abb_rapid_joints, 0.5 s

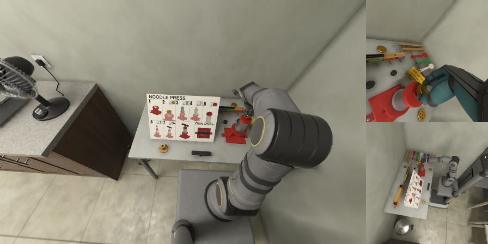R joints -1 7 -15 114 -41 45 83, 448 -170 230, 0 2 -100, 34 -94 -2, 21, tips 12 22 104, 17 56 105, 3 55 106. Torso joints 574. Base. Head 3 54. Camera 12 162 737, 59 3 -81, 5 -100 0
MoveAbsJ [-1.4,7.1,-15.2,114.2,-40.6,44.8,82.6], vmax, fine, tool0;
g_MoveTo 20.5;
Set_thumb [12.5,22.4,104.1];
Set_index [17.4,55.9,105.3];
Set_middle [3.0,55.2,105.6];
Set_torso [574.0];
Set_base [0.0,0.0,0.0];
Set_head [2.9,54.1];

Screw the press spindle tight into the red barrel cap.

MoveAbsJ [-1.7,34.0,-19.3,78.3,-19.1,91.5,127.1], vmax, fine, tool0;
g_MoveTo 5.9;
Set_thumb [15.7,43.2,97.2];
Set_index [16.8,40.9,100.3];
Set_middle [4.1,48.3,102.4];
Set_head [2.8,54.0];
